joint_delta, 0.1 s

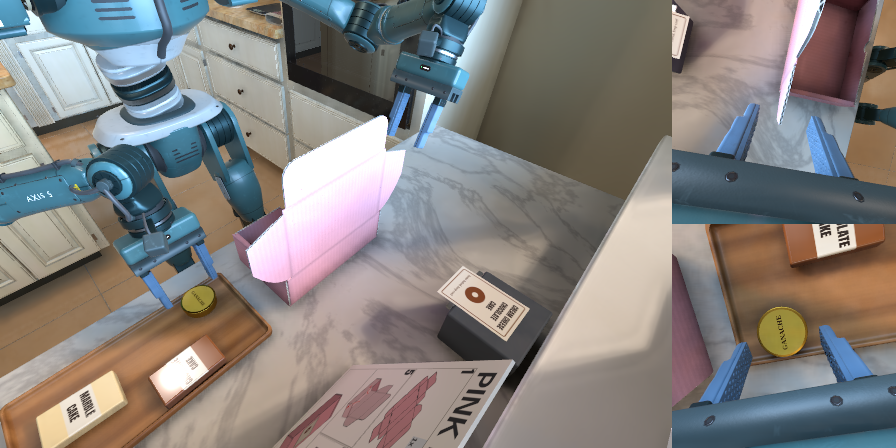R joints 18 36 -38 114 30 -92 44, 420 -197 52, 27 1 -96, 0 -100 -1, 71. L joints 58 34 -39 78 78 -100 -59, 544 203 223, -1 -41 -91, -100 0 1, 51. Torso joints 464. Base. Camera 822 -264 511, -50 52 -69, 72 70 1

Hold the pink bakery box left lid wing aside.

R493490490461484538489500 L475488490499483530497500 B500500500
